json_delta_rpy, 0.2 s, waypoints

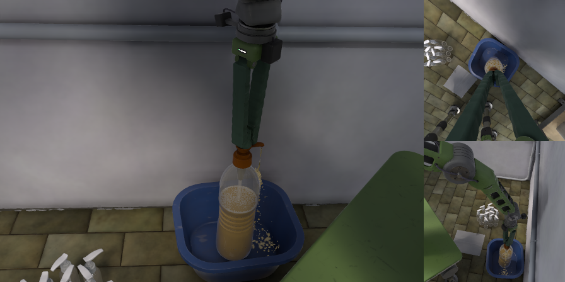R 576 -273 371, 0 0 -100, 0 -100 0, 0. Camera 185 294 892, 51 -60 -62, -75 -67 3

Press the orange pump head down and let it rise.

{"arm": {"position": {"x": -1.8, "y": 1.3, "z": -14.0}, "rotation": {"roll": 0.0, "pitch": -0.1, "yaw": 0.0}}}
